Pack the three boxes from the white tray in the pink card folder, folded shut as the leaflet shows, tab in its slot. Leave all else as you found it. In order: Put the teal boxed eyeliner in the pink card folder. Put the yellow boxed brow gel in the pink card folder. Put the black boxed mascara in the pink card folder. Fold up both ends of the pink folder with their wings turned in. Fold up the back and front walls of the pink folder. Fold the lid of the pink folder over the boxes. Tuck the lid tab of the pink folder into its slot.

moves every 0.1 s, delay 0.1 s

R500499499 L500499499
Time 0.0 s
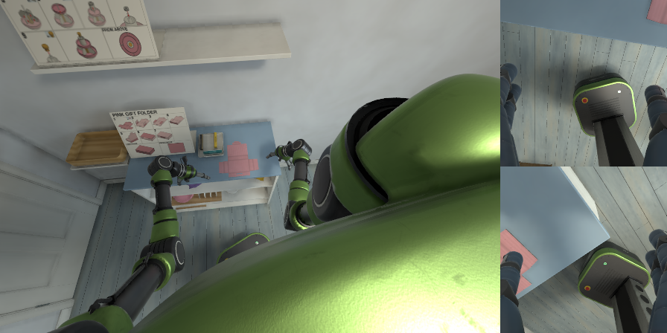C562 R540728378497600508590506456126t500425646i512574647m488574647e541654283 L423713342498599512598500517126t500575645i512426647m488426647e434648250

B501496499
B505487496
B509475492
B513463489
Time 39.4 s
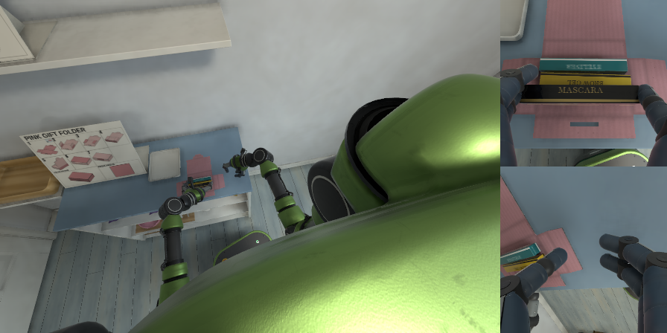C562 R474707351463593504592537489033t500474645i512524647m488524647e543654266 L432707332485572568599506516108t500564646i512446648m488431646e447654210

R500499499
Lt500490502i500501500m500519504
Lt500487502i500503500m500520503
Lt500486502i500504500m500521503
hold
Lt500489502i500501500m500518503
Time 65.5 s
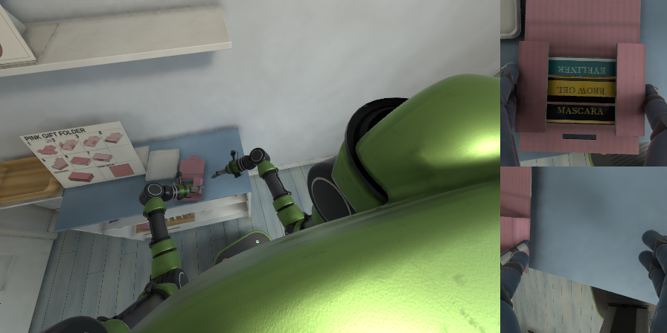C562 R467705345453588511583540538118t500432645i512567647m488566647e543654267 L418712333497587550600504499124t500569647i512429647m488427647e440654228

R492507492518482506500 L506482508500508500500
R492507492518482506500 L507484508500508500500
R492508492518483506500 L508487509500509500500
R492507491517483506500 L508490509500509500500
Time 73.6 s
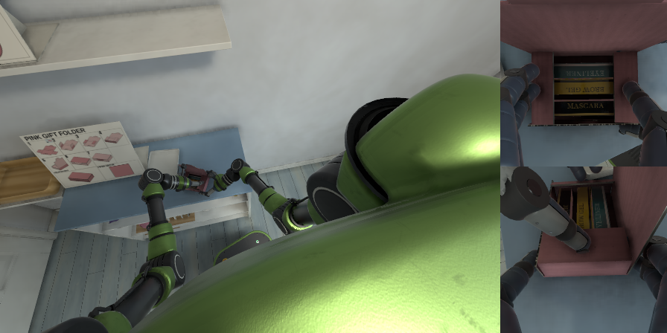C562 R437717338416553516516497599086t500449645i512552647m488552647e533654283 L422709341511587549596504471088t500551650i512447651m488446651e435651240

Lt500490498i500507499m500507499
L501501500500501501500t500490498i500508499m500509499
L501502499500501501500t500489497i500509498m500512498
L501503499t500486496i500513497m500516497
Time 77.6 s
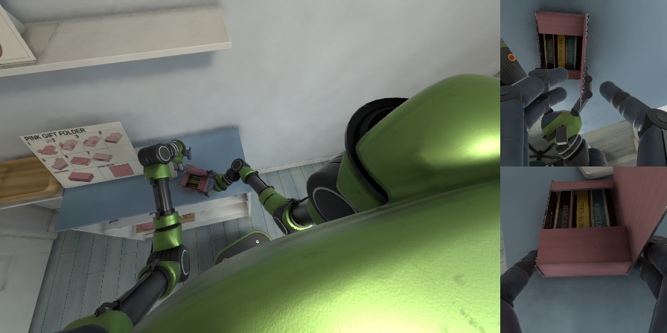C562 R437717338416553515516497599086t500448645i512552646m488552647e533654283 L425678348502599510522489597033t500526645i512476647m488475647e438650245

L501508499500499500500t500497500i500503500m500503500
L501508499t500495500i500505500m500505500
L501508499t500496500i500504500m500504500
L501509500500499500500t500496500i500505500m500505500
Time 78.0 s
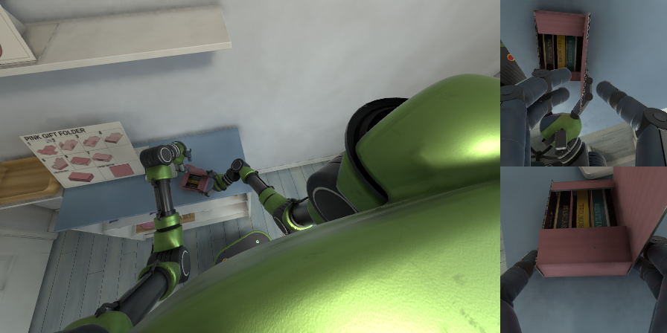C562 R437717338416553515516497599086t500448645i512552646m488552647e533654283 L425680348502599510521489597025t500521645i512480647m488479646e439650244

L501509500t500496500i500505500m500505500
L501508499t500496500i500504500m500504500
L501506499t500498500i500501500m500501500
Lt500491497i500507498m500507498
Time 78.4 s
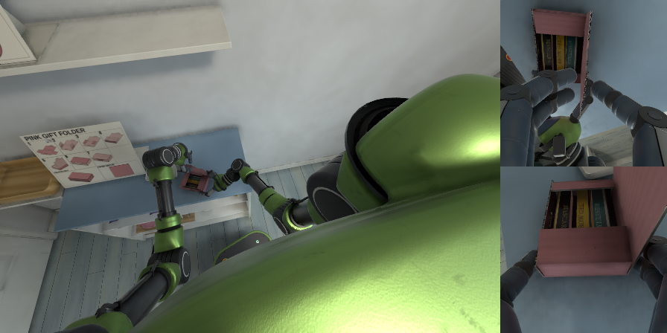C562 R437717338416553515516497599086t500448645i512552646m488552647e533654283 L425683348502599510520490597014t500516645i512485646m488484646e439651244

Lt500498499i500502499m500502499
Lt500493497i500506498m500506498
Lt500502501i500499501m500499501
Lt500493498i500505499m500505499
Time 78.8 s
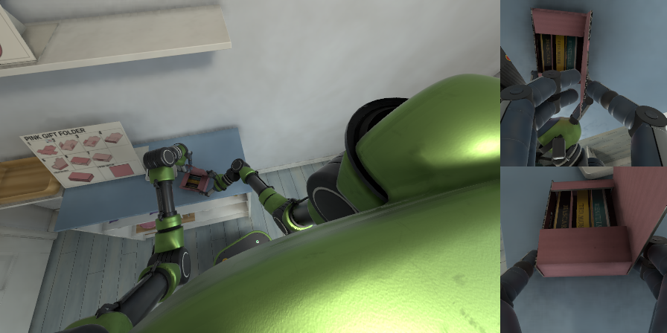C562 R437717338416553515516497599086t500448645i512552646m488552647e533654283 L425684348502599510520489597005t500511643i512489645m488488645e439651244

Lt500485493i500512495m500512495
Lt500480489i500517492m500517492
Lt500487493i500512494m500511495
Lt500488494i500512495
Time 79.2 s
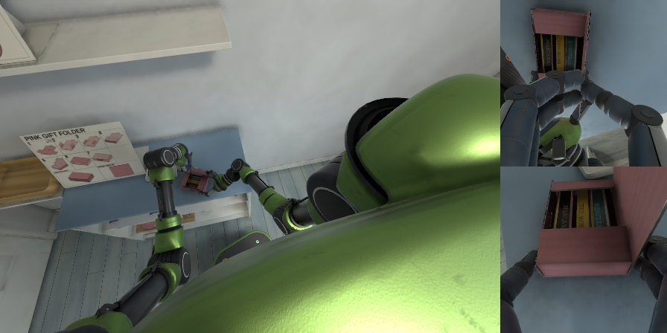C562 R437717338416553515516497599086t500448645i512552646m488552647e533654283 L425684348502599510520489597000t500506641i512492644m488492644e439651244

Lt500482490i500517492m500516493
Lt500480489i500519491m500517492
Lt500480488
L500499499501499500500i500519490m500518491
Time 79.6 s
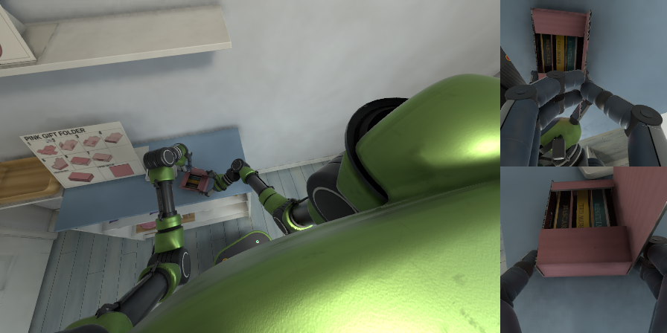C562 R437717338416553515516497599086t500448645i512552646m488552647e533654283 L425684348502599510520489597000t500505641i512493645m488493644e439651244

L500499499508499499500t500480488
L500499498515500497500
L499499497521500496500
L500500497524500495500
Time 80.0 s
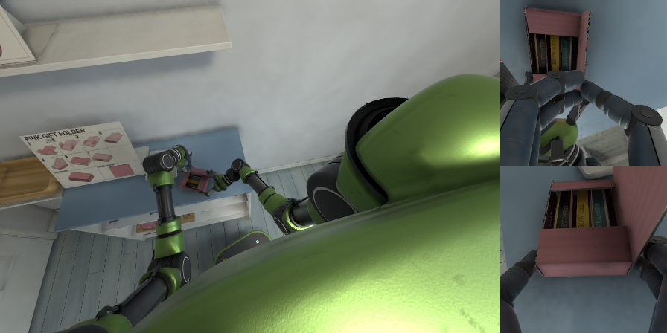C562 R437717338416553515516497599086t500448645i512552646m488552647e533654282 L425684348504598520520480596000t500505641i512493645m488493644e439652240

L500501497525500495500
L500501498526500494500
L500502498526500494500
L500502498525500494500
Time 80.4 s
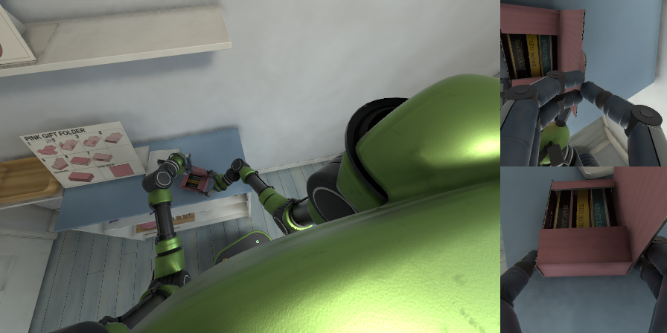C562 R437717338416553515516497599086t500448645i512552646m488552647e533654283 L425684349509589546518453587000t500505641i512493645m488493644e442654228

L500502498525500495500
L499503498525499495500
L500504499525499495500
L499504499525499494500
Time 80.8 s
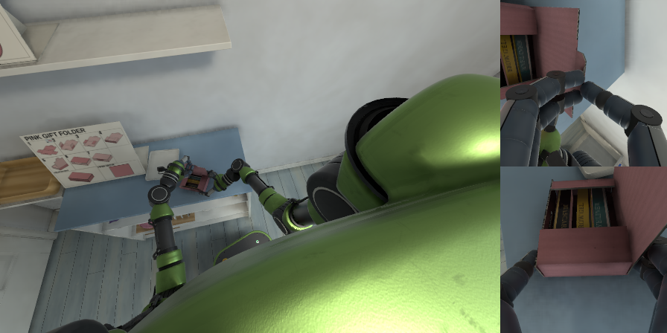C562 R437717338416553515516497599086t500448645i512552646m488552647e533654283 L426685349514572568515430570000t500505641i512493645m488493644e445655219

L500505500525500494500
L500505500525500494500
L500505501526500495500
L500505501526499495500
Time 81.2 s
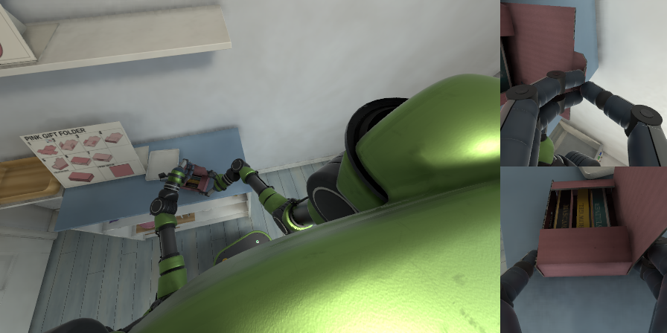C562 R437717339416553516516497599086t500448645i512552646m488552647e533654283 L425686350518550585510413549000t500505641i512493644m488493644e446655216

L501505502526499495500
L501505502526499494500
L501505503526500494500
L501504503524500495500t500485492i500515493m500514494
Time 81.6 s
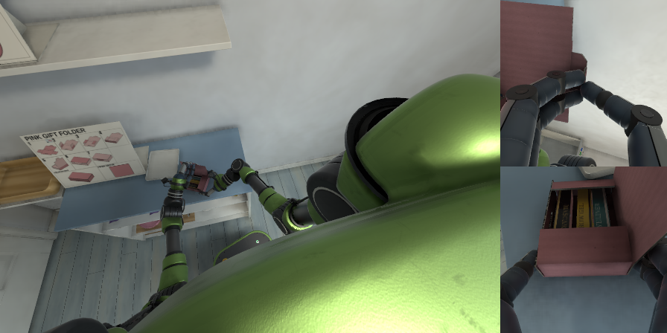C562 R437717339416553516517497599086t500448645i512552646m488552647e533654283 L425687351519523595505403522000t500506641i512493644m488493644e444655220

L500503502517500497500t500495498i500505498m500505498
L500501501510500498500t500501500i500499500m500499500
Lt500502500i500498500m500498500
Li500498500m500498500
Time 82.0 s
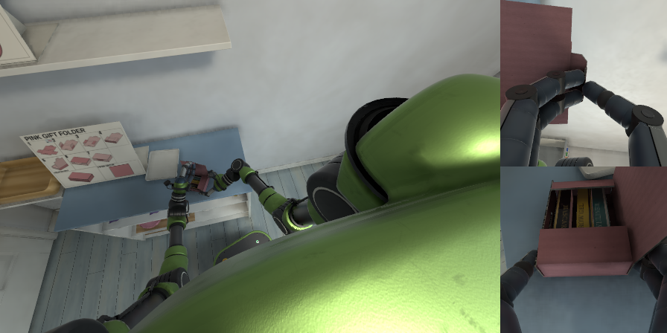C562 R437717338416553515516497599086t500448645i512552646m488552647e533654283 L425688351519504598501400504000t500508643i512492645m488492645e440654229

hold
L501499499499501501500t500502499i500496500m500496500
L501497496493501502500t500511501i500487501m500487501
L500495492485501503500t500515502i500484502m500487502
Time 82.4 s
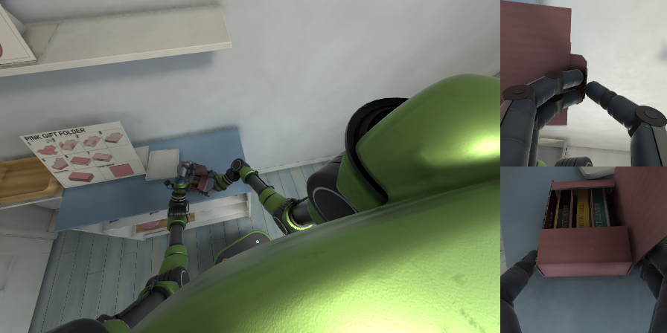C562 R437717338416553515516497599086t500448645i512552646m488552647e533654283 L425687351520504598501400504004t500511642i512490644m488490644e440654230

L498492483479500504500t500516503i500484502
L496489477477500505500t500507502i500488501
L496485479477499505500t500500501i500495501
L497481487477499505500i500502500
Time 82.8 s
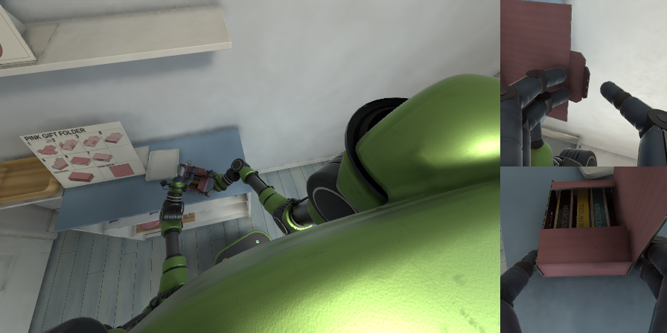C562 R437717339416553516516497599086t500449645i512552646m488552647e533654283 L425685346520530593506405529033t500526645i512472646m488478646e446655215

L499480497478499505500i500505500
L500480503478499505500i500505500
L501482508478499505500
L502484511478500505500
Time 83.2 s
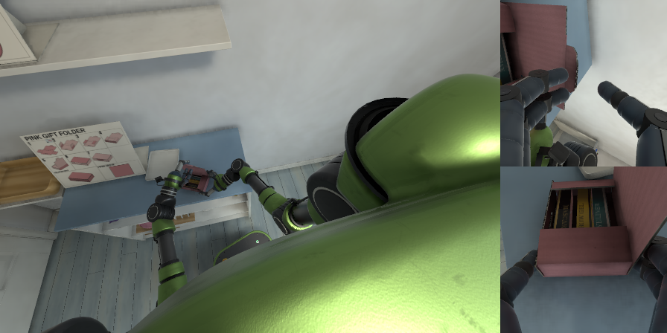C562 R437717339416553515516497599086t500449645i512552646m488552647e533654283 L425681345518551584510414550029t500524645i512476647m488478646e448654211

L502487514478500505500
L503490517478499505500
L503494519478499505500
L503497519478499505500
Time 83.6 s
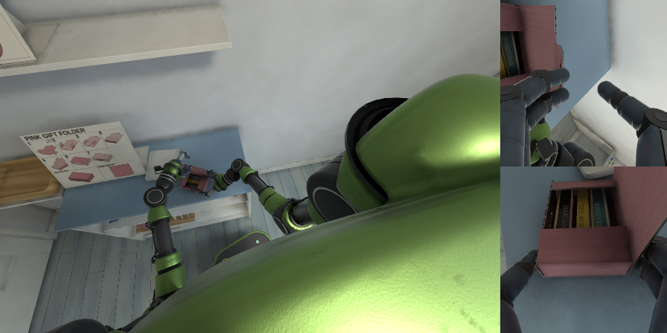C562 R437717338416553515516497599086t500449645i512552646m488552647e533654283 L426677350515571569515429569029t500523645i512477647m488478646e445655217

L503500519477499505500
L504502519477499505500
L503505519477499505500
L503508517478499505500
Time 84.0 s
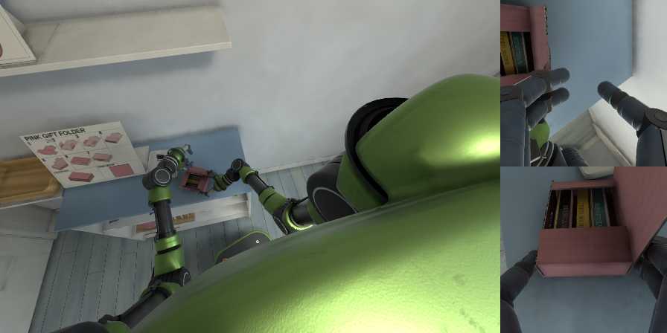C562 R437717338416553516516497599086t500448645i512552646m488552647e533654283 L427678356510588547518452586029t500523645i512477647m488478646e441653233

L503514515479499505500
L503519512482500504500
L502516508488500503500
hold
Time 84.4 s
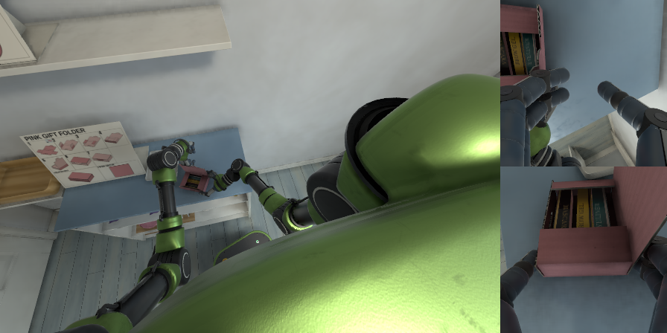C562 R437717338416553515516497599086t500448645i512552646m488552647e533654283 L427683360506596529519471594029t500523645i512477647m488478646e439651243

L501503500
hold
hold
L500500499
L499503495
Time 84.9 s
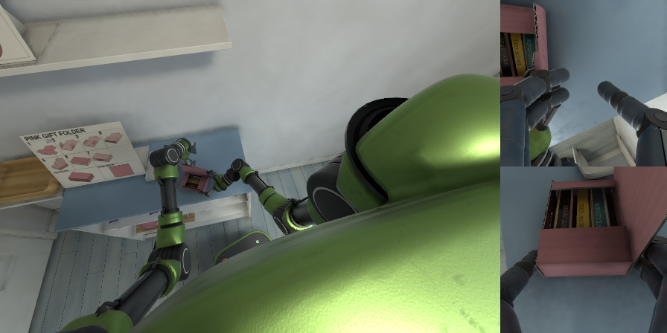C562 R437717338416553515516497599086t500448645i512552646m488552647e533654283 L428685361505597526519474595029t500523645i512477647m488478646e439650246

L497508488
L496513479
L494514472
L493515467
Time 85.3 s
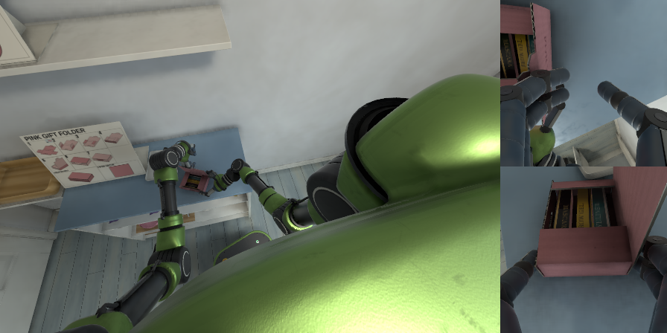C562 R437717338416553515516497599086t500448645i512552646m488552647e533654283 L427687357505597526519474595028t500523645i512478647m488478646e439651241

L493514465
Rt500521499i500486500m500480500 L493516464
Rt500523499i500483500m500479500 L493517465i500498500m500498501
Rt500525498i500483499m500477499 L492520466m500498501
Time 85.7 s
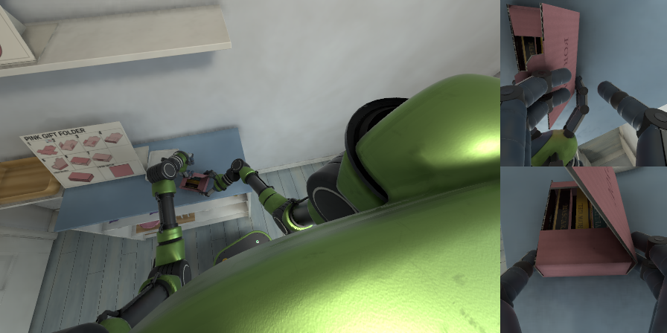C562 R437717338416553515516497599087t500448645i512552646m488552647e533654283 L425692347505597526519474595027t500523645i512479646m488479646e441653233

Rt500523499i500484500m500478500 L493523467i500498500m500498501
Rt500522499i500485500m500479500 L493527469
L495530473m500498500
Rt500520499i500486500m500480499 L496531478
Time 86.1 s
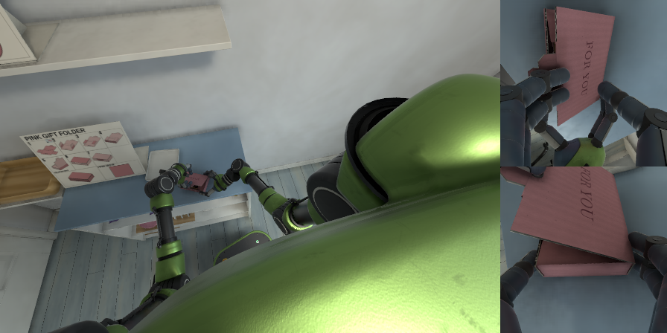C562 R437717338416553515516497599086t500449645i512552646m488552647e533654283 L422700336505596526519474595029t500523645i512477646m488478647e443655222

L497530484
Ri500487500m500481500 L498526488502501499500i500500501
L498521491507501498500
Rt500519500 L499516493511500498500
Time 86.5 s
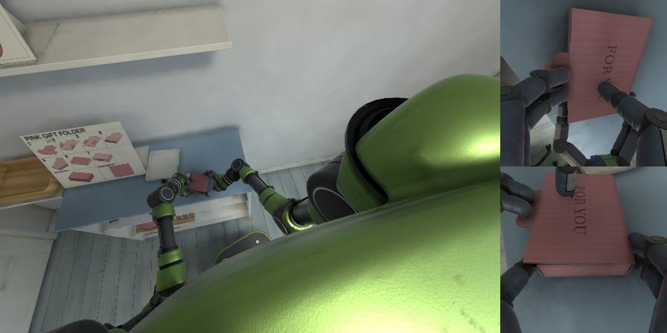C562 R437717338416553515516497599086t500448645i512552646m488552647e533654283 L421708331505596526519473594029t500523645i512477646m488477646e444655219

L500515496514500497500i500498500
L500511500512500497500i500496501m500501500
L500506502508500498500m500501500
L501500503503500500500
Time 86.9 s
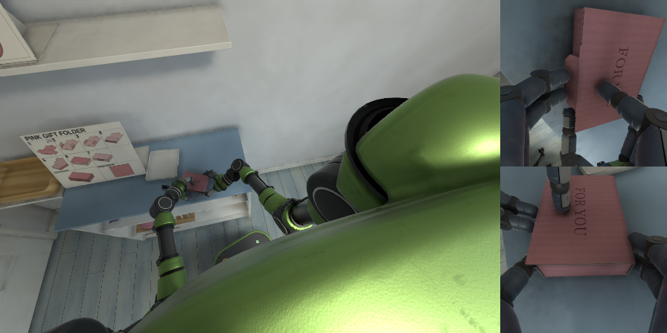C562 R437717339416553516516497599086t500448645i512552646m488552647e533654283 L421713330509592539519460590029t500523645i512477646m488477647e446655214

L501496503498500501500
L501493504495500501500m500501500
L501492504495500501500
L501493504496499501500i500501500m500502500
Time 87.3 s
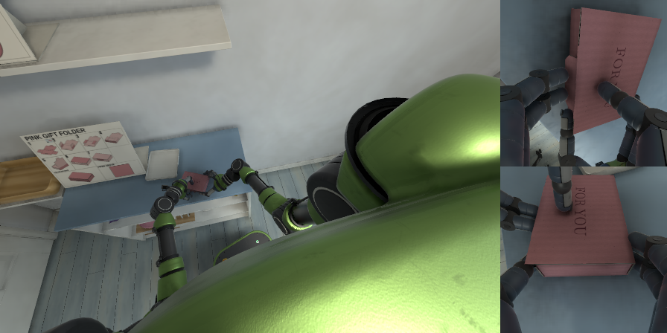C562 R437717339416553516516497599086t500448645i512552646m488552647e533654283 L421713331508592538519461590030t500523645i512476647m488476647e446655215

L502496504
L502498504i500502500
L502500504498500500500m500503499
L501502504m500504499
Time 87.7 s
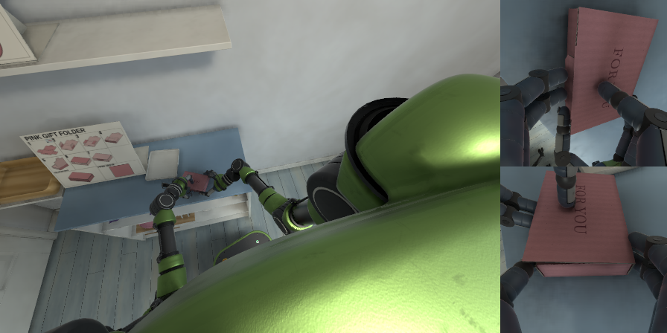C562 R437717339416553516517497599086t500448645i512552646m488552647e533654283 L421711332507593535519464592030t500523645i512476647m488476647e445655216

L501503503i500503500
L501504502
L501505501m500505499
L501506500i500504499
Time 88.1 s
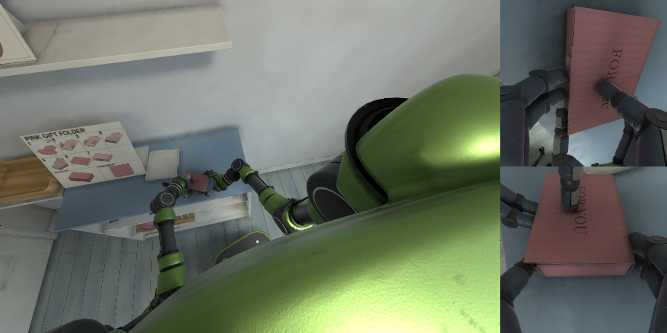C562 R437717339416553516517497599086t500449645i512552646m488552647e533654283 L421712332507594534519466592030t500523645i512476647m488476647e445655218

L501506499i500505499
L501507499t500501501m500506499
Rt500520499i500486500m500480499 L501507500
L501508501i500505498
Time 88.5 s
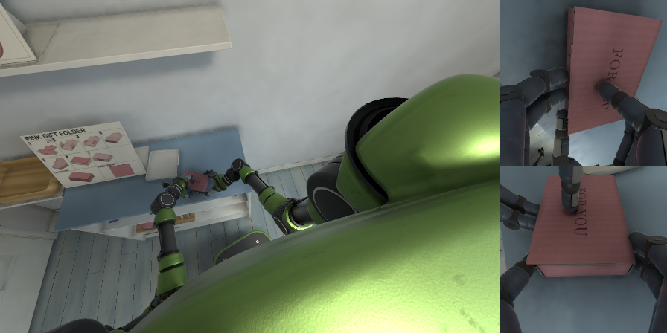C562 R437718339416553516517497599086t500449645i512552646m488552647e533654284 L421713333507593535519464592030t500524645i512477647m488477647e445655218

Lm500505498
L501507502
L501505503499500501500
Rt500517500m500479500 L501504503500500500500m500506498
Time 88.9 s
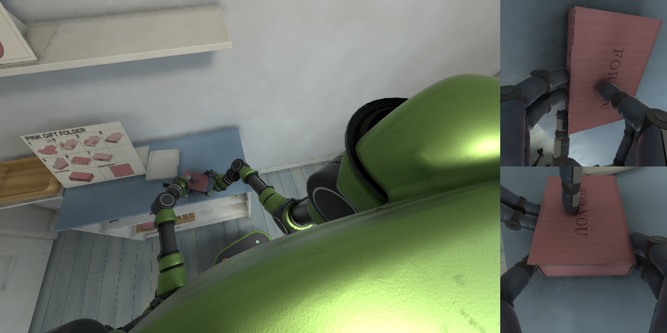C562 R436718339416553516517497599086t500449645i512553646m488553646e533654284 L421713333507593535519464591029t500524645i512477647m488477647e445655218

L501504504
L501503501499500500500t500501502
L500501496
L498497487500500500500
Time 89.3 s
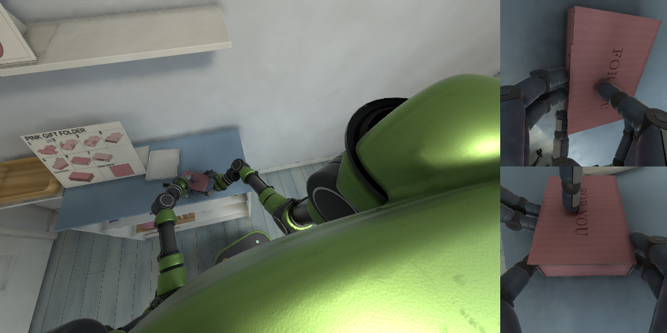C562 R437717339416553516517497598087t500449645i512553646m488553646e533654284 L421713333507593536519463591029t500523645i512477647m488477646e445655217

L496490478504500499500i500505499m500506499
L494480467508500498500i500501500m500503500
L492468457512500498500t500498499i500497501m500497501
L492467459512500498500m500495501
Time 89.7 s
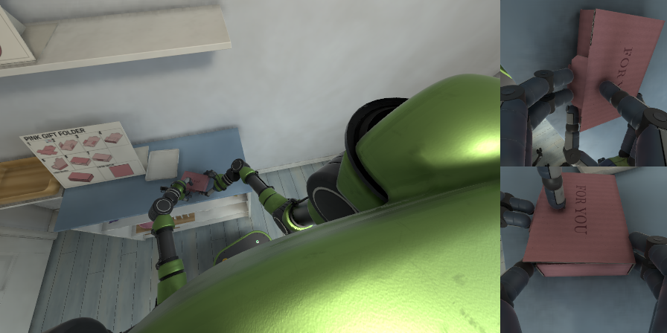C562 R437717338416553516517497599086t500449645i512552646m488552647e533654282 L420711327508591540518459590026t500525647i512481646m488483645e448654211

Rt500519499m500480500 L495476472
hold
hold
hold
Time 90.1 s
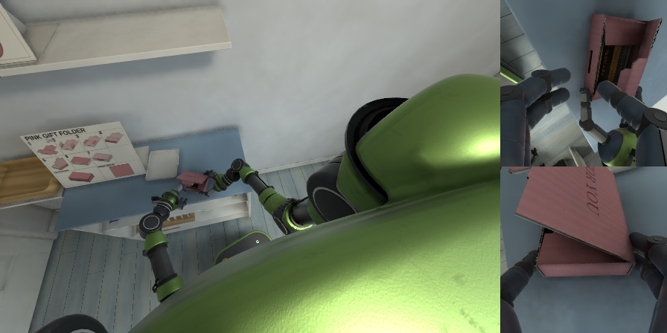C562 R437717339416553516516497599086t500449645i512552646m488552647e533654283 L418702317510587549517450585028t500523646i512478647m488478646e455653202

hold
L501483504497500500500
L503468510494500501500
L505460524491500502500
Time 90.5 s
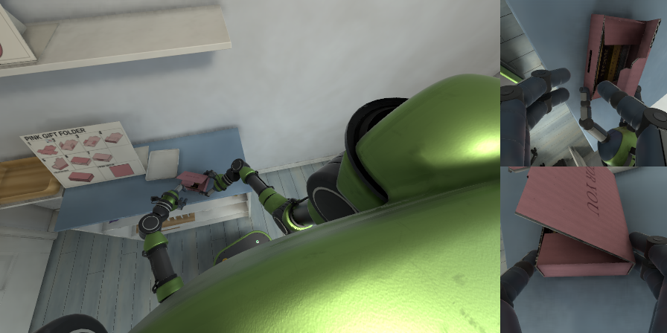C562 R437717338416553516516497599086t500449645i512552646m488552647e533654283 L418701317510587548517451585028t500523646i512478647m488478646e454653202

Rt500518500i500487500m500481500 L508465535490500502500
L510475545490500502500
L512486550490500502500
L512500550488500503500
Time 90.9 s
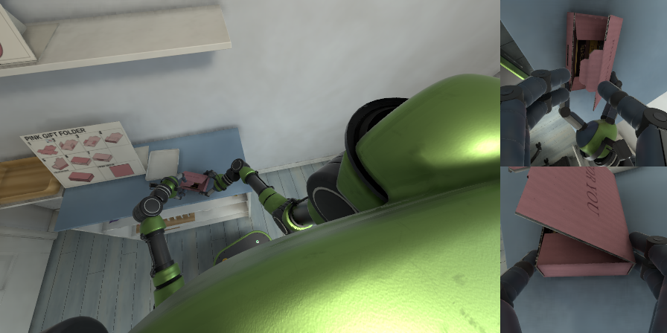C562 R437717339416553516516497599086t500449645i512552646m488552647e533654283 L420690327508592539519460590028t500523646i512478647m488478646e448654211

L511512544488500503500
L507517526491500502500
L502519505495500501500
L498521486
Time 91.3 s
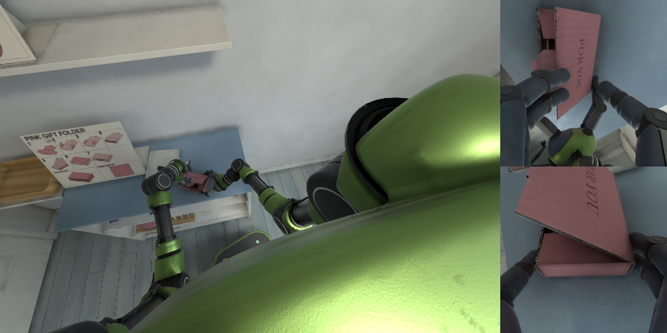C562 R437717338416553515516497599086t500449645i512552646m488552647e533654283 L423692341506596527520472594028t500523646i512478647m488478646e442654227

L495524475
L495528473
L495530476
L496530482i500499500
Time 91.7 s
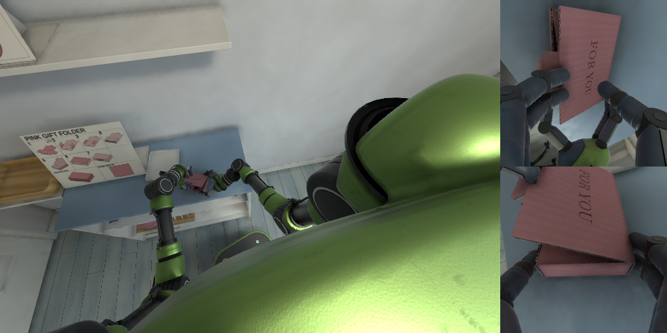C562 R437717338416553515516497599086t500449645i512552646m488552647e533654283 L422700336505597525520474595028t500523646i512478647m488478646e443654223

L497529486501500500500
L498524490505500499500
L499519492509500498500
L500514495513500497500
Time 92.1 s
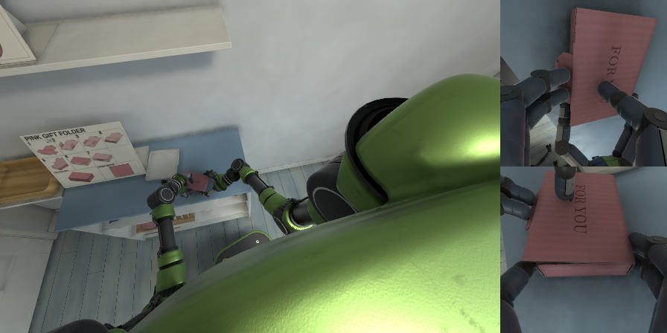C562 R437717338416553515516497599086t500449645i512552646m488552647e533654283 L421710331506596528520472594029t500523646i512477646m488478646e445655217

L500511498514500497500
L500507500
L500503501
L501498502500500501500
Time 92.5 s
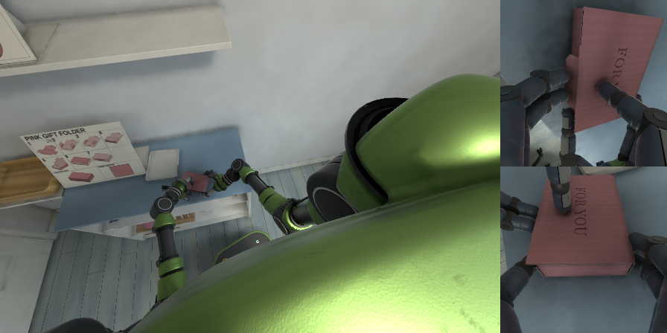C562 R437717339416553516516497599086t500449645i512552646m488552647e533654283 L421713330509591540519460590029t500523646i512477646m488478646e446655214

L501495503496500501500t500501500m500500501
L501493504494500501500
L501493504495500501500
hold
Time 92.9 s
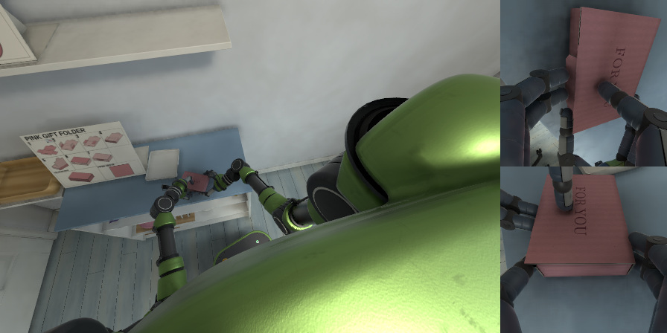C562 R437717339416553516516497599086t500449645i512552646m488552647e533654283 L421712331508592538519462590030t500524646i512477647m488477647e446655215

Li500501500
Li500502500
Lm500502499
hold
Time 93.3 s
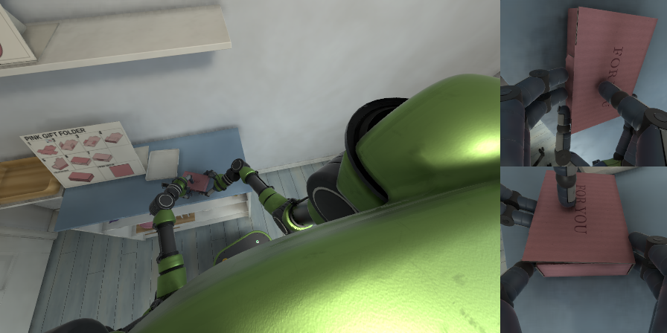C562 R437717339416553516517497599086t500449645i512552646m488552647e533654283 L421711331507593535519464591031t500524646i512476647m488476647e446655216

Li500502500
hold
Li500502500
hold
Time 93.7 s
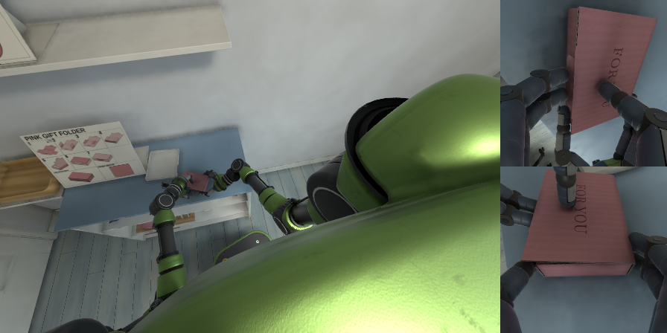C562 R437717339416553516517497599086t500449645i512552646m488552647e533654283 L421711332507593535519464591030t500524646i512477647m488477647e446655216

hold
L500502499m500502500
L500504499
L500504499
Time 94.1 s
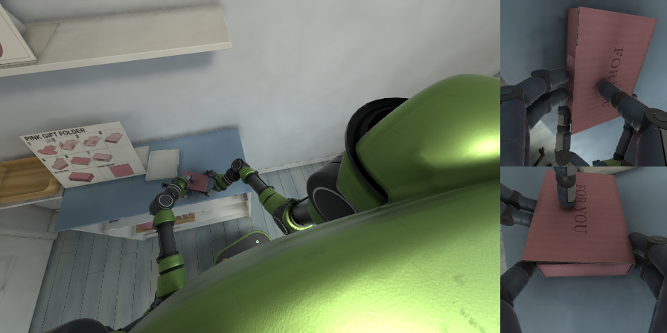C562 R437717339416553516517497599086t500449645i512552646m488552647e533654283 L421712331507593535519464591029t500524646i512478647m488478647e446655216

L501504500i500502499
L501503500
L501504500t500499500i500501499
L501504500
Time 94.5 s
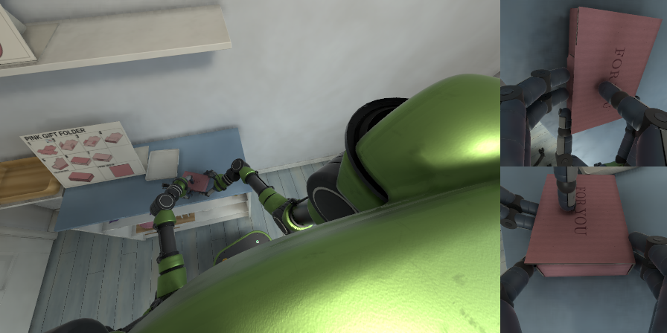C562 R437717339416553516517497599086t500449645i512552646m488552647e533654283 L421712331507593535519464591029t500524646i512478647m488477647e446655216

L501505501
L501506502499500500500m500502499
L501507502498500500500
L501507503
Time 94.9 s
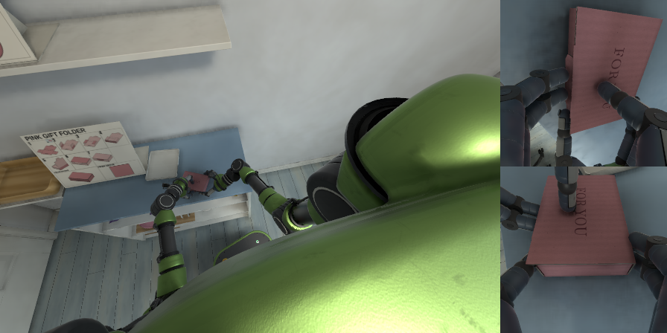C562 R437718339416553516517497599086t500449646i512552646m488552647e533654284 L421713332507593536519464591030t500523645i512476646m488476647e445655217

Rt500519500i500486501m500480500 L501508503497500501500
Li500504500
Rt500520499i500484500m500479499 L501507503498500500500t500501501m500505499
Rt500521499i500483500m500477499 L501506503500500500500t500499500i500503499m500504499
